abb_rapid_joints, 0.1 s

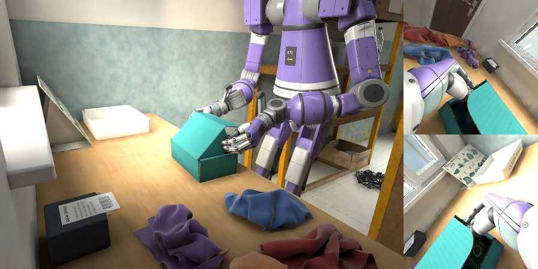R joints 3 17 -36 101 -53 -49 158, 434 -102 863, 79 47 -40, 44 -88 -16, 6, tips 15 33 125, 21 53 124, 2 54 125, -12 51 119. L joints 8 26 -42 101 -47 -48 161, 444 113 862, 75 -53 -40, -52 -84 15, 1, tips 13 -38 124, 18 -53 125, 1 -54 125, -13 -52 121. Torso joints 528. Base. Camera 932 722 1155, -51 -79 -33, -84 54 2
T_ROB_R: MoveAbsJ [2.7,17.4,-35.8,101.0,-52.8,-49.3,158.1], vmax, fine, tool0;
T_ROB_R: g_MoveTo 5.8;
T_ROB_R: Set_thumb [15.0,32.8,125.1];
T_ROB_R: Set_index [20.8,52.6,124.0];
T_ROB_R: Set_middle [2.4,54.5,125.2];
T_ROB_R: Set_ring [-11.9,50.6,118.9];
T_ROB_L: MoveAbsJ [8.1,26.3,-41.7,100.9,-46.6,-48.3,161.3], vmax, fine, tool0;
T_ROB_L: g_MoveTo 1.0;
T_ROB_L: Set_thumb [13.4,-37.5,124.1];
T_ROB_L: Set_index [18.0,-52.7,124.8];
T_ROB_L: Set_middle [0.9,-54.4,125.3];
T_ROB_L: Set_ring [-12.8,-51.5,121.1];
Set_torso [528.0];
Set_base [0.0,0.0,0.0];

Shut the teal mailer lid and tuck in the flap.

T_ROB_R: MoveAbsJ [2.9,17.8,-35.7,101.1,-52.0,-48.8,157.8], vmax, fine, tool0;
T_ROB_R: g_MoveTo 8.5;
T_ROB_R: Set_thumb [15.5,32.4,124.0];
T_ROB_R: Set_index [20.8,56.3,124.0];
T_ROB_R: Set_middle [2.4,58.1,125.1];
T_ROB_R: Set_ring [-11.9,54.1,118.9];
T_ROB_L: MoveAbsJ [8.5,27.2,-42.1,101.0,-44.3,-47.0,160.6], vmax, fine, tool0;
T_ROB_L: g_MoveTo 0.0;
T_ROB_L: Set_thumb [20.9,-69.4,109.1];
T_ROB_L: Set_index [19.3,-38.2,118.7];
T_ROB_L: Set_middle [4.9,-39.5,117.4];
T_ROB_L: Set_ring [-12.7,-51.2,121.5];
Set_base [0.1,-0.1,0.0];
